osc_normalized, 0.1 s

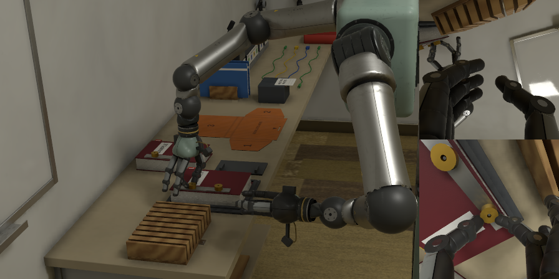R 578 -30 75, 3 4 -100, 49 87 5, 13, tips 0 -16 144, 23 78 145, 0 15 146, -23 78 145. L 357 200 138, 98 -18 -7, 19 91 37, 15, tips 0 18 144, 23 -15 146, 0 -15 146, -23 -15 146. Base. Camera -31 1720 956, 27 -89 -38, -96 -27 -6

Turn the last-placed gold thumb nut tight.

[0.001, 0.001, 0.003, 0.002, 0.001, 0.047, 0.96, 0.000, 0.000, 0.000, 0.000, 0.000, 0.000, 0.000, 0.012, 0.002, 0.000, 0.000, 0.000, 0.000, 0.000, 0.000, 0.000, 0.000, 0.000, 0.76, 0.000, 0.000, 0.000, 0.000, 0.000, 0.000, 0.000, 0.000, 0.000, 0.000, 0.000, 0.000, -0.002, 0.000, 0.000]
